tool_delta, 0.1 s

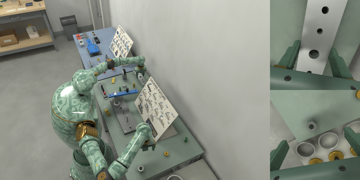R 34 1041 515, 0 100 -1, 98 0 20, 110. L 32 1217 1388, -2 100 6, 92 0 39, 56. Base. Camera 1252, -1 71 70, 100 2 0

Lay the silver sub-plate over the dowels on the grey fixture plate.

R499499500500500500500 L500496446500500500490
